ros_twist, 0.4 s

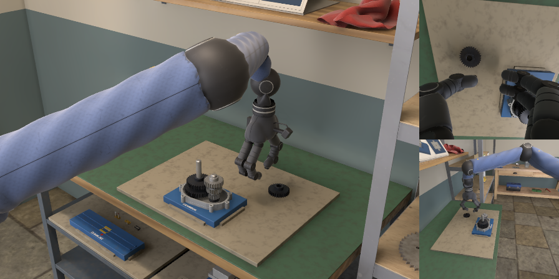R 843 -594 946, -1 1 -100, -95 30 1, 42, tips 0 -33 159, 15 32 161, -15 32 161. Base. Camera -302 -960 1659, 81 37 -45, 41 -91 -1

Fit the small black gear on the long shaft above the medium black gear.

twist: {linear: {x: 0.095, y: -0.086, z: -0.071}, angular: {x: 0.00, y: 0.00, z: 0.00}}
gripper: {position: 0.043}
thumb: {thumb_x: 0.000, thumb_y: 0.000, thumb_z: 0.000}
index: {index_x: 0.000, index_y: 0.000, index_z: 0.000}
middle: {middle_x: 0.000, middle_y: 0.000, middle_z: 0.000}
cmd_vel: {linear: {x: 0.000, y: 0.000}, angular: {z: 0.000}}
